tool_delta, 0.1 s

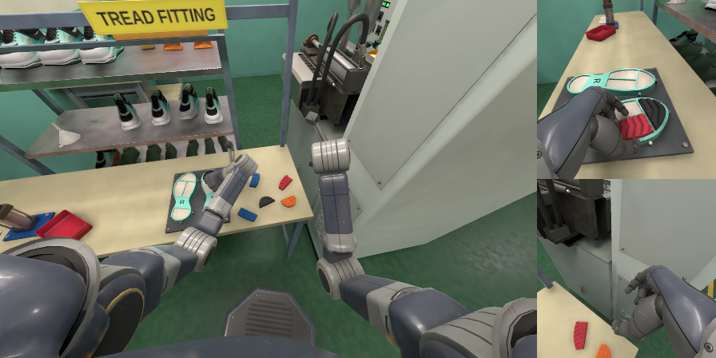R 172 431 413, -23 86 44, 89 1 45, 32, tips 15 14 124, 15 80 126, 6 43 74, -10 40 66, -22 39 59. L -233 636 487, -21 86 47, 91 0 41, 29, tips 15 -17 125, 15 -77 126, 6 -44 74, -10 -40 66, -21 -39 59. Base. Camera 1505, 0 79 61, 100 0 0

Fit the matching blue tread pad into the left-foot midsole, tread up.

R500500500500500500501t500500500i500500500m500500500r500500500l500500500 L509500486500500500501t500500500i500500500m500500500r500500499l500500500 B500500500
